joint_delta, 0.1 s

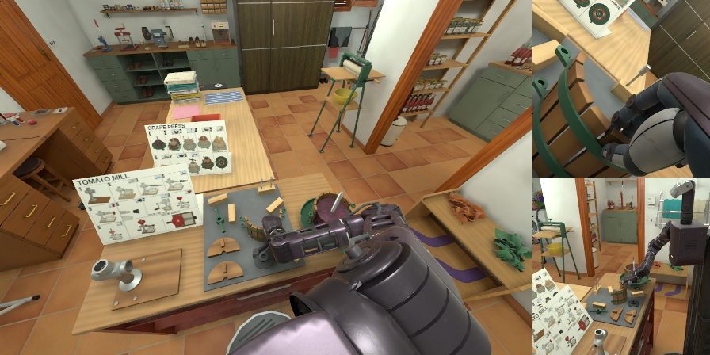R joints 16 56 -70 119 -20 -75 101, 383 -225 964, 23 -8 -97, 91 -33 24, 5, tips 13 31 104, 19 48 105, 4 48 105, -8 34 51, -18 33 46. Torso joints 891. Base. Camera 116 -47 1611, 56 -37 -74, -55 -83 0

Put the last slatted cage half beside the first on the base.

R500502501506501496498495t502518493i499491497m500492496r500500498l500501498 B500500500
